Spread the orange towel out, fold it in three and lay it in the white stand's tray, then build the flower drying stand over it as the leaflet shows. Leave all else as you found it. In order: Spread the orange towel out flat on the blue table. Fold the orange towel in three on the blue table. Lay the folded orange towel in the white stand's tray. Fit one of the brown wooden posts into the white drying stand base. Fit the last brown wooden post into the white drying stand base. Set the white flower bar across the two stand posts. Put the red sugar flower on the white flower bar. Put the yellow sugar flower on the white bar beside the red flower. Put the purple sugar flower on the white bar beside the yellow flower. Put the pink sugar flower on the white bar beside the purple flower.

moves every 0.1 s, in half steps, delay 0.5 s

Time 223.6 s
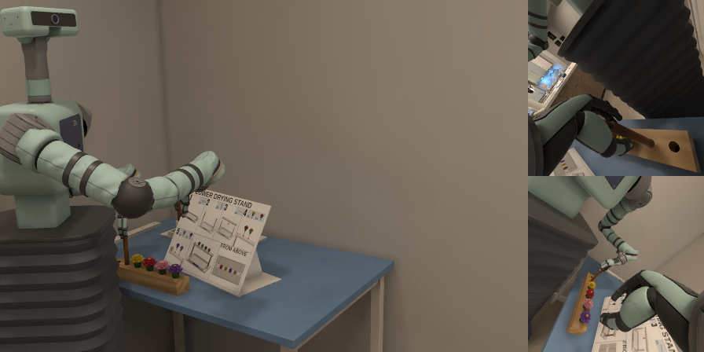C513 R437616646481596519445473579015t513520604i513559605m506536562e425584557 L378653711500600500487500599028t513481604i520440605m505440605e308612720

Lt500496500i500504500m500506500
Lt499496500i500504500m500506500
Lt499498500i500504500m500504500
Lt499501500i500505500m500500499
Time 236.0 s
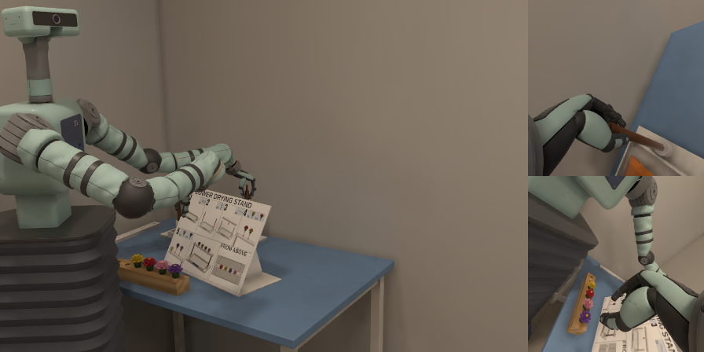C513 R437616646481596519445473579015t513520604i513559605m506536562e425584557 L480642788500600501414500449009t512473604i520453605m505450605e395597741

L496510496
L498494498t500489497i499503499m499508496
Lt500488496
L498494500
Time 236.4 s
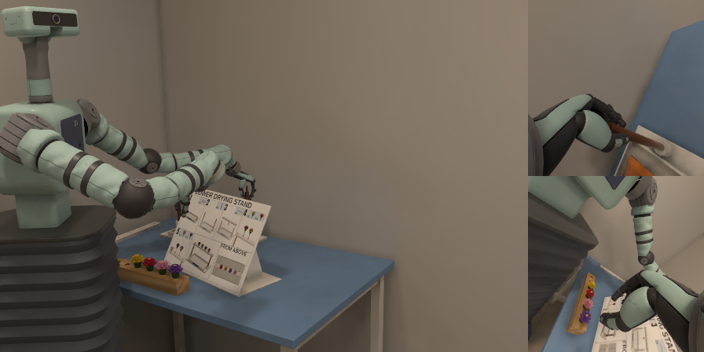C513 R437616646481596519445473579015t513520604i513559605m506536562e425584557 L480643788500600501414500449009t512473604i520453605m505450605e395597741

hold
L496494496
hold
Lt500491497i500503499m500506497
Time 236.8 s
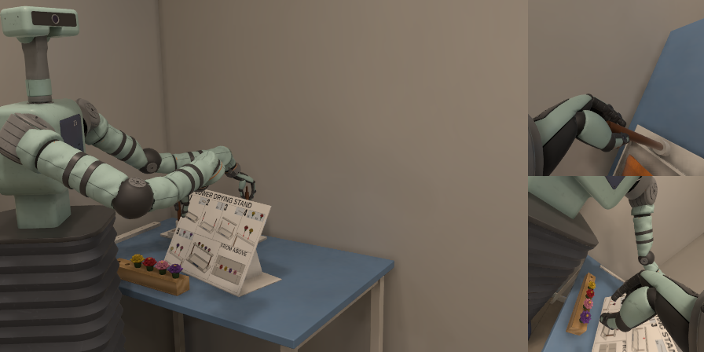C513 R437616645481596519445473579015t513520604i513559605m506536562e425584557 L481643787500600501414500449009t512473605i520453605m506451605e395596741

L496494496
hold
Li499502499
hold
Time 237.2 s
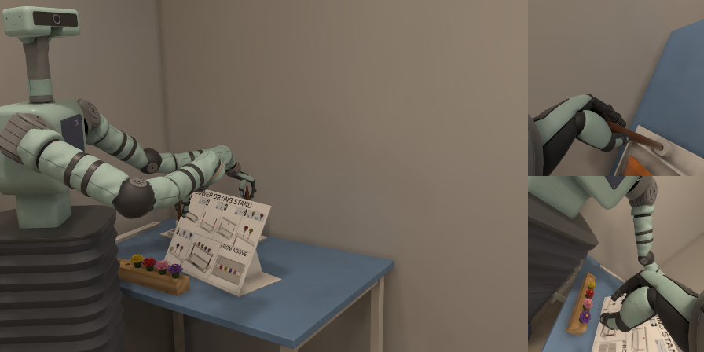C513 R437616646481596519445473579015t513520604i513559605m506536562e425584557 L481643788500600501414500449009t512473604i520453605m505451605e395597741

hold
hold
hold
hold
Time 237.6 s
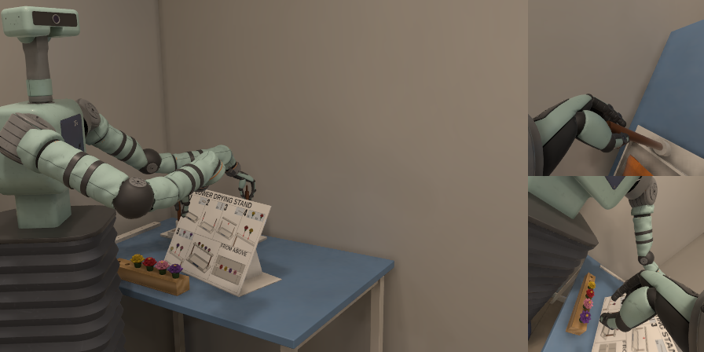C513 R437616646481596519445473579015t513520604i513559605m506536562e425584557 L480643787500600501414500449009t512473604i520453605m506451604e395597741

L498494498
L498494500
L498496500
L498498498
L496500498
L496500498
L498500498
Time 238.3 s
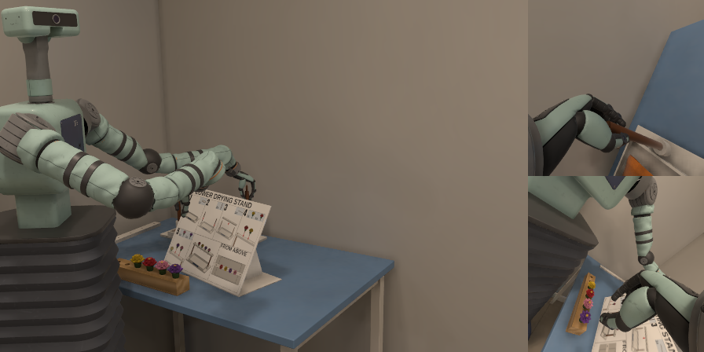C513 R437616646481596519445473579015t513520604i513559605m506536562e425584557 L480643787500600501414500449009t512473604i520453605m506451604e395597741

L498500496t501491497
L498502496
L496506498
L496506498
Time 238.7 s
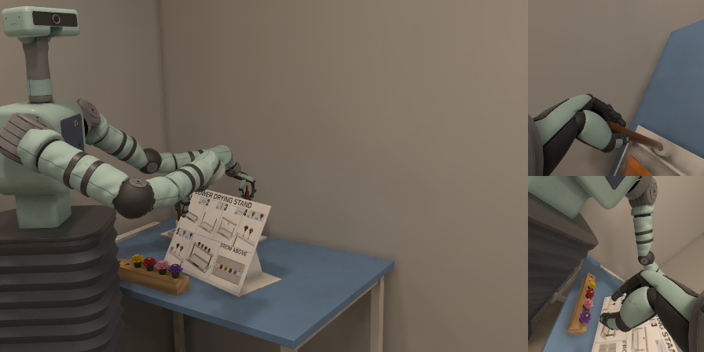C513 R437616646481596519445473579015t513520604i513559605m506536562e425584557 L480644788500600501414500449009t512473604i520453605m506451604e395597741

L496506498
L498506498
L498506498
L498506498
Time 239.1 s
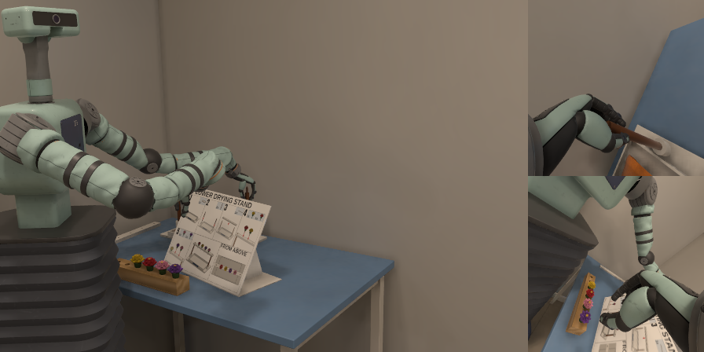C513 R437616646481596519445473579015t513520604i513559605m506536562e425584557 L481645787500600501414500449009t513473604i520452605m506451604e395597741

L498504496
L496504496
L496506498
L498506498
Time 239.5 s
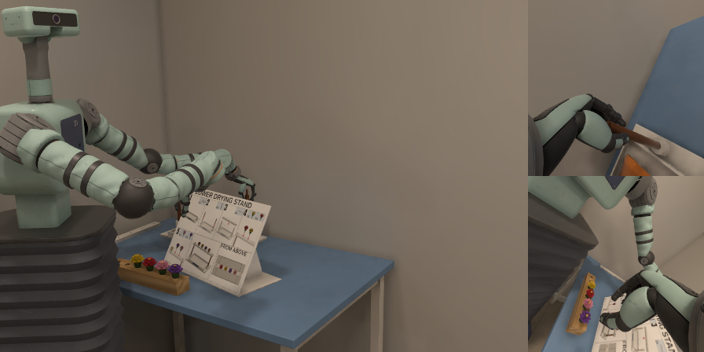C513 R437616646481596519445473579015t513520604i513559605m506536562e425584557 L480648788500600501414500449009t513473604i520452605m506451604e396596741

L498506498
hold
hold
Lt499491498m499505498
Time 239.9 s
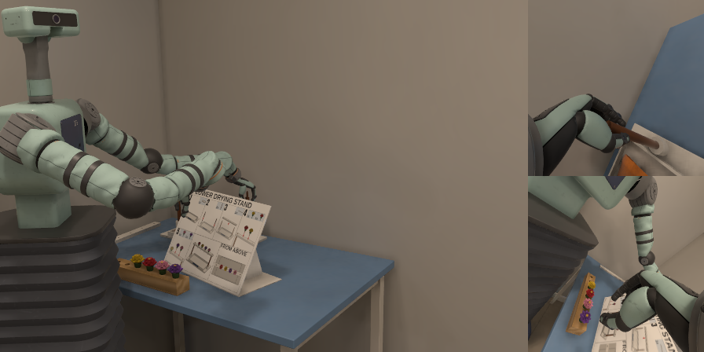C513 R437616646481596519445473579015t513520604i513559605m506536562e425584557 L480650787500600501414500449009t513474604i520453605m506451604e396596740

Lt499496499i500501500m500502499
Lt499500500i500499500m500499500
Lt500501500
Lt500502500i500498500m500498500
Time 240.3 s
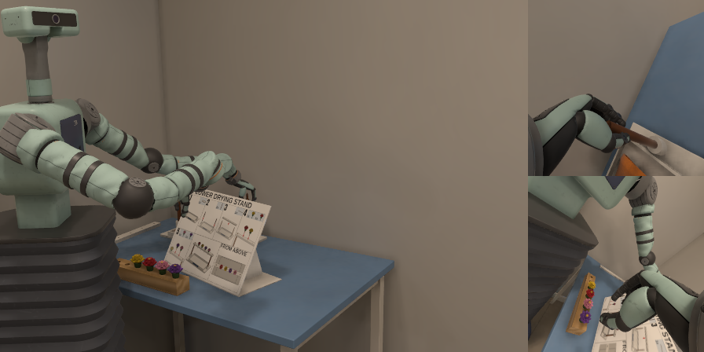C513 R437616645481596519445473579015t513520604i513559605m506536562e425584557 L481651787500600501414500449009t514474604i520452605m506452604e397596740

Lt500502500i500498500m500498500
Lt500503500i500496500m500496500
L496496498t499509500i500489500m500490501
Lt499509500i500487500m500488501
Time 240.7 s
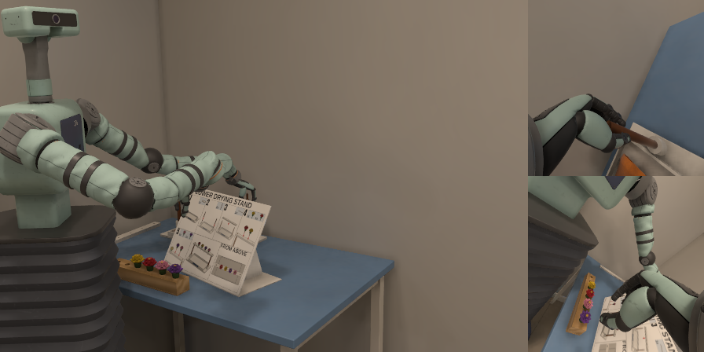C513 R437616646481596519445473579015t513520604i513559605m506536562e425584557 L481651787500600501414500449011t514475604i520452605m506451604e397596740

Lt499506500
hold
hold
hold
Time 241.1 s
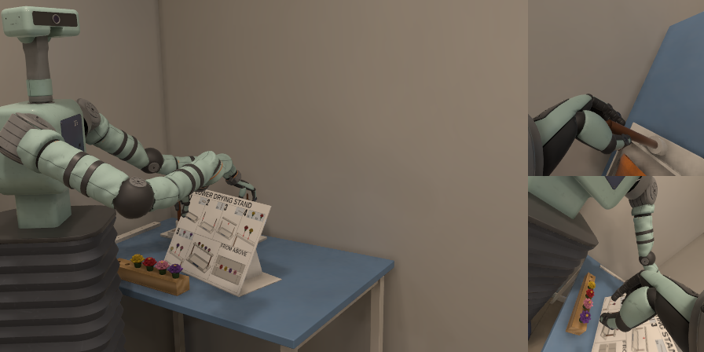C513 R437616646481596519445473579015t513520604i513559605m506536562e425584557 L481652788500600501414500449017t514478605i520449605m506448604e397596740

L498488498
L498474498
L496454498
L496432498500498500500m500499500
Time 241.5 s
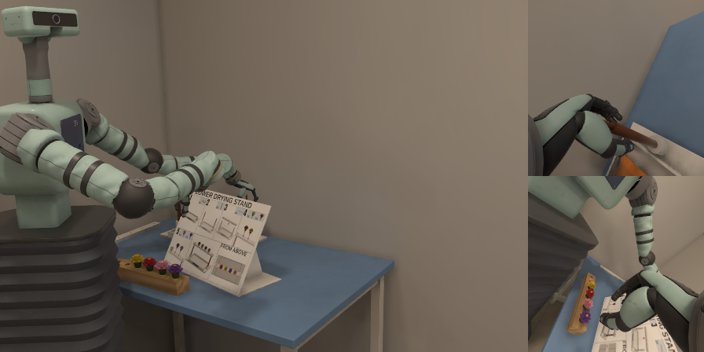C513 R437616646481596519445473579015t513520604i513559605m506536562e425584557 L480652788500600501414500449035t513485605i520437605m506437605e397596740

L486430500500494500500t500506500i500494500m500494500
L472444503500488500500t500507500i500493500m500493500
L453466507500480500500
L434490513500470500500
